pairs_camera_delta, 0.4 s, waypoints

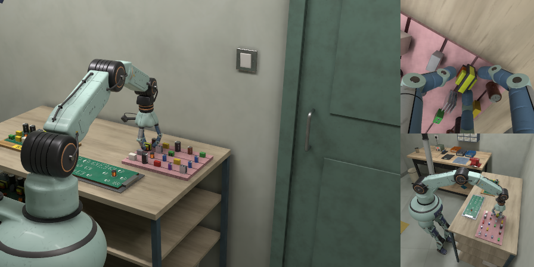R -218 44 2092, -1 92 40, 47 -35 81, 37, tips 0 -27 147, 23 13 147, -23 13 147. Base. Camera 918, 1 -92 -40

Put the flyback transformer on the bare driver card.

position x=+0 y=+0 z=+0 grip=-23 thumb thumb_x=+0 thumb_y=+7 thumb_z=+0 index index_x=-6 index_y=-3 index_z=+0 middle middle_x=+6 middle_y=-4 middle_z=+0
